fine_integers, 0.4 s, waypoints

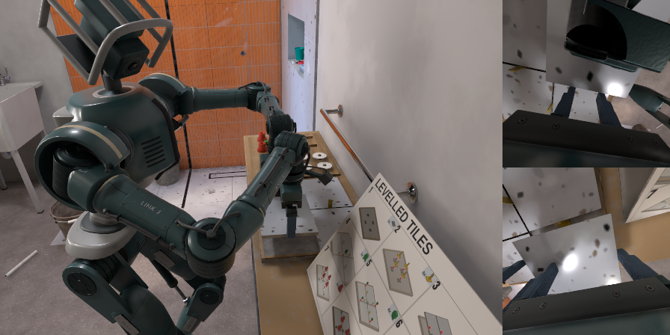R 451 -39 100, -3 9 -100, 15 -98 -10, 110. L 420 94 90, 0 4 -100, -98 -19 0, 40. Base. Camera 494 -785 635, -16 87 -46, 99 15 -5
45105,-3857,9962,-30362,-2268,376,11000,42028,9408,8962,-24052,19773,453,3968,0,0,0

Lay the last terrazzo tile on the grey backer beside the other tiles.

44771,-2068,9234,-29823,-2321,417,11000,42164,8290,8447,-24242,20049,-176,3964,0,0,0
